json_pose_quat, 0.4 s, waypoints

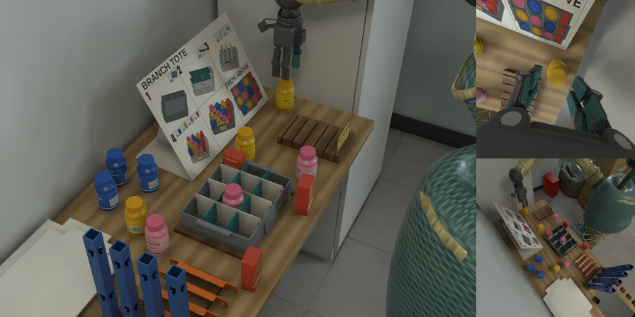R 835 -28 149, -1 1 -100, 55 -83 -1, 58. Base. Camera -461 813 1187, 66 -34 -67, -47 -88 -1
{"arm": {"position": [0.835, -0.028, 0.149], "rotation": [0.006, -0.958, -0.287, 0.001], "gripper": 0.058}, "base": [0.000, 0.000, 0.000]}

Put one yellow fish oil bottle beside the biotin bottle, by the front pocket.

{"arm": {"position": [0.837, -0.029, 0.135], "rotation": [0.005, -0.958, -0.286, -0.002], "gripper": 0.061}}
